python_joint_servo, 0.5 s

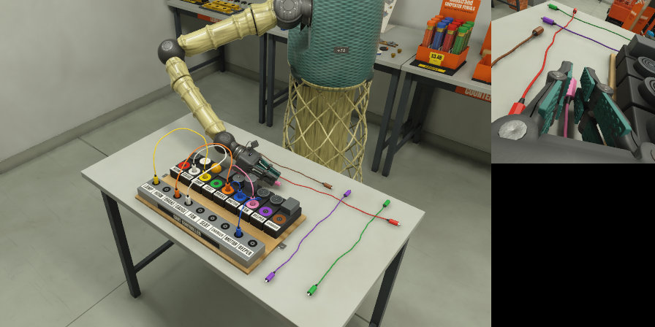R joints 36 73 109 111 157 21 -104, 627 -256 46, 41 84 -37, 90 -44 -1, 14. Torso joints 809. Base. Camera 1853 -251 1034, -80 -7 -60, -8 100 -1
arm.servo_j([0.621, 1.265, 1.904, 1.929, 2.748, 0.363, -1.808])
arm.gripper.move(0.014)
torso.move(0.809)
base.move(0.000, 0.000, 0.000)

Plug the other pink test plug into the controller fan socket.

arm.servo_j([0.612, 1.293, 1.956, 1.974, 2.658, 0.365, -1.688])
arm.gripper.move(0.000)
